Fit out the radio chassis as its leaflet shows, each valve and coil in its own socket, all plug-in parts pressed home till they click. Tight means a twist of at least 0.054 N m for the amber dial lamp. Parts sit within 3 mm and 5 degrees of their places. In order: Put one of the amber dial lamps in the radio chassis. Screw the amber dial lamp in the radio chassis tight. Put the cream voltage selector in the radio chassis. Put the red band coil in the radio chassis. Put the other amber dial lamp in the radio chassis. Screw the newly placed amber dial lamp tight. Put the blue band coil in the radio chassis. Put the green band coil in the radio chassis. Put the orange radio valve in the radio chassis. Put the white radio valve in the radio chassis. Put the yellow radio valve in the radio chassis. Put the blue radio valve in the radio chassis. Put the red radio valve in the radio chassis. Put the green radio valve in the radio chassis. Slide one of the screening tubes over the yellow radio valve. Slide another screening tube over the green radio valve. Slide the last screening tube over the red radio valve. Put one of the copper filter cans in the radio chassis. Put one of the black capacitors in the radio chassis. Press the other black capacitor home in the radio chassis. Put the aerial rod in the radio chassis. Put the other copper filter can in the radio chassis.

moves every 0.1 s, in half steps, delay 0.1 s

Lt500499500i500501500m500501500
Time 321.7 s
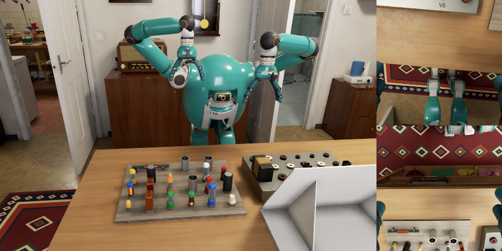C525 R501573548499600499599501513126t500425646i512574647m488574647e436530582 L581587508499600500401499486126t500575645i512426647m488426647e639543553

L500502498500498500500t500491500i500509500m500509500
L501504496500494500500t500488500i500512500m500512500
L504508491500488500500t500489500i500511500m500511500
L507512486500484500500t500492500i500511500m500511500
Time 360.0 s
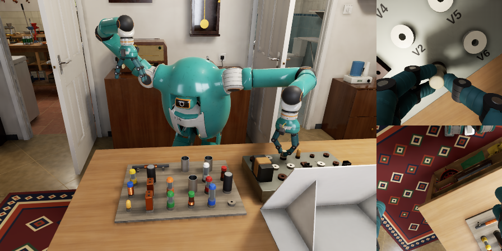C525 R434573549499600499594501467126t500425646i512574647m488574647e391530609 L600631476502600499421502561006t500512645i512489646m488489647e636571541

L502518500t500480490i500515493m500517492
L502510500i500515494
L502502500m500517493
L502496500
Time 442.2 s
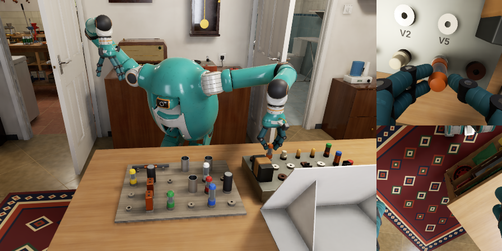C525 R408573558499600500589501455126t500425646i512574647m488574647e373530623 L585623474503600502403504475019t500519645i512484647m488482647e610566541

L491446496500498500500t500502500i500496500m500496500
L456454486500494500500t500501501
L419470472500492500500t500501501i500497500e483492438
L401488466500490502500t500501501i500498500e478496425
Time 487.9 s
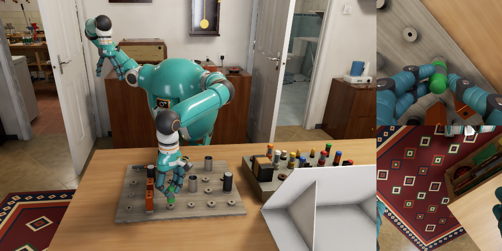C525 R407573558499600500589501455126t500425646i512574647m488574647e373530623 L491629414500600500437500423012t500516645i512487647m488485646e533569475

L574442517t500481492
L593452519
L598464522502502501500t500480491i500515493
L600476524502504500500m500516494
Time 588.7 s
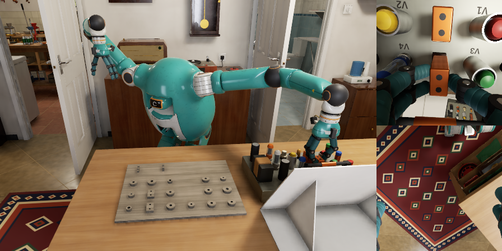C525 R399573562499600500586501449126t500425646i512574647m488574647e368530629 L620621447499600500599501513016t500517645i512483646m488484646e594565516

L500504498
L498508499498500500500
L498512499
L500512500
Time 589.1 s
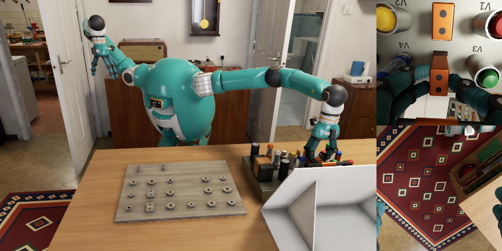C525 R399573562499600500586501449126t500425646i512574647m488574647e368530629 L620622447499600497599501512016t500517645i512483646m488484646e595565518

L502508501
hold
L500500500
hold
L500500500
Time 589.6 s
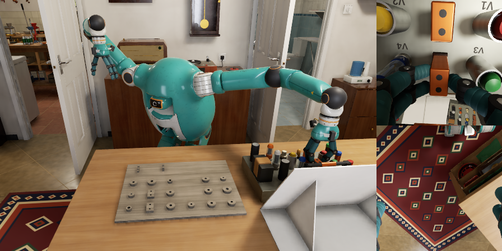C525 R399573562499600500586501449126t500425646i512574647m488574647e368530629 L620624447499600497599502512016t500517645i512483646m488484646e595565518

L500508500
L500516500
L500520500
L500526500
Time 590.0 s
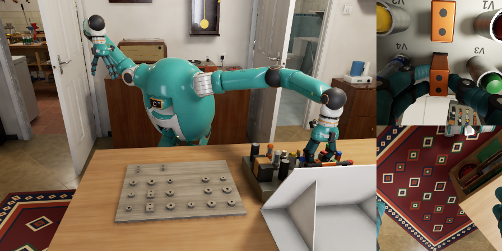C525 R399573563499600500586501449126t500425646i512574647m488574647e368530629 L620625447499600497599502512016t500516644i512483646m488484646e595565518

L502526500
L502524500
L502512500
L502502500
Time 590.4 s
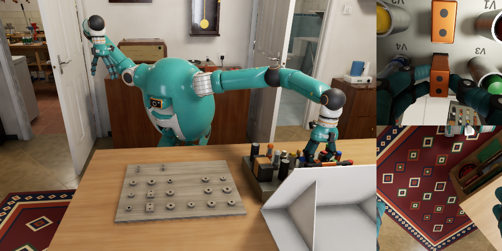C525 R398573563499600500586500449126t500425646i512574647m488574647e368530629 L620625447499600496599502512016t500517644i512484645m488484646e595565518

L502496500
L500492500
hold
hold
L500496500t500483493i500512496m500514495e502508500
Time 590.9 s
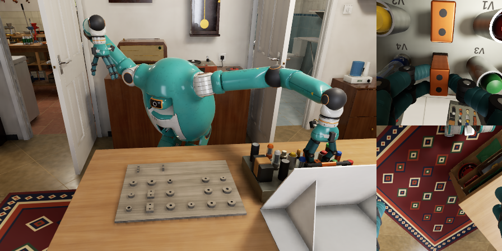C525 R399573562499600500586501449126t500425646i512574647m488574647e368530629 L620625447499600497599502512016t500517644i512484646m488484646e595565518

L500500500t500494498i500504499m500505499
Lt500501500i500499500m500499500
L500498500t500502500i500498500m500498500
L500490500t500503500i500497500m500497500
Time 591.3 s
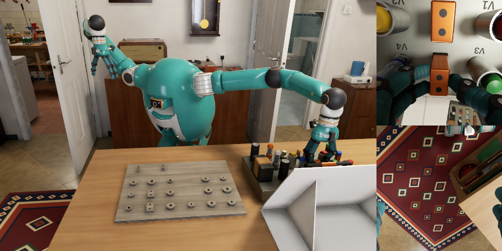C525 R399573563499600500586501449126t500425646i512574647m488574647e368530629 L620625447499600497599502512018t500518645i512483646m488483647e595566518

L500480500
L499464502i500499500
L494450508m500498500
L484436518502500500500t500501500i500499500
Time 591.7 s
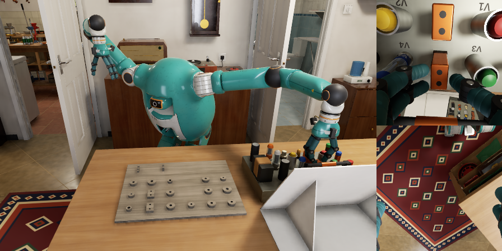C525 R399573562499600500586501449126t500425646i512574647m488574647e368530629 L620620447499600497599502512024t500521645i512480646m488480647e595565518

L471430532
L457436543502502500500t500501500
L451450555
L444462560504500501500
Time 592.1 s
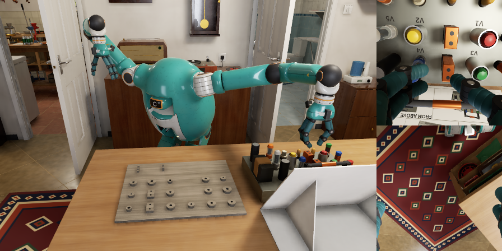C525 R399573562499600500586501449126t500425646i512574647m488574647e368530629 L613605453500600498599501511026t500522645i512479646m488479647e597563525

L442472561e508476560
L447486556e505476556
L456500547502500501500e505490546
L470512530e503502528
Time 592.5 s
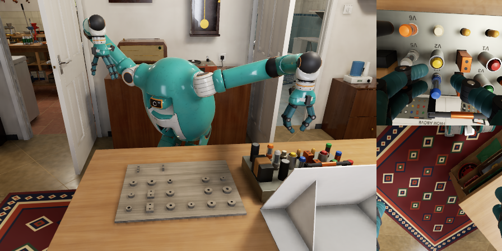C525 R399573563499600500586501449126t500425646i512574647m488574647e368530629 L602599466500600499599500511026t500522645i512479646m488479647e599559538

L485518514e501504514
L495514505e501504506
hold
hold
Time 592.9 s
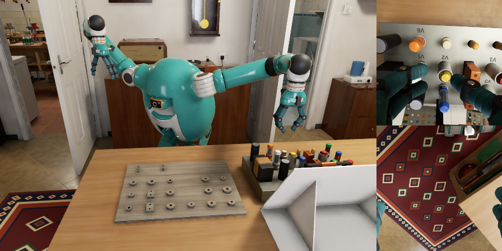C525 R399573562499600500586501449126t500425646i512574647m488574647e368530629 L597601470500600500599500511026t500522645i512479646m488479647e600560543

hold
hold
hold
hold
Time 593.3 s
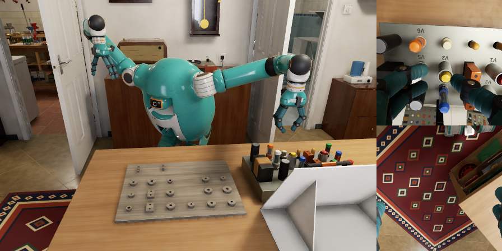C525 R399573562499600500586501449126t500425646i512574647m488574647e368530629 L597602471500600500599501511026t500522645i512479646m488479647e600560543

hold
hold
hold
